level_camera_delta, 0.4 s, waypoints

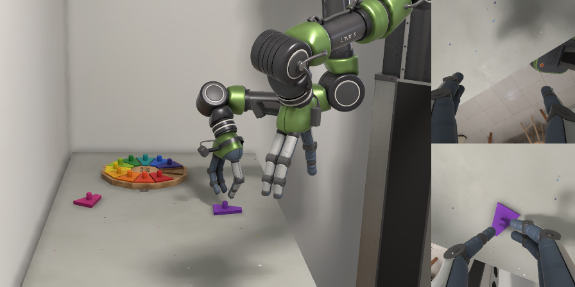R 47 621 1735, 0 100 1, -62 -1 78, 24, tips 0 -21 146, 12 20 147, -12 20 147. L 150 403 1202, 0 100 0, 56 0 83, 126, tips 0 75 145, 12 -74 147, -12 -74 147. Base. Camera 680, 1 28 96, 100 -3 0

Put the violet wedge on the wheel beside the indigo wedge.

R502516496499498500501t500500500i500500500m500500500 L500500500 B500500500
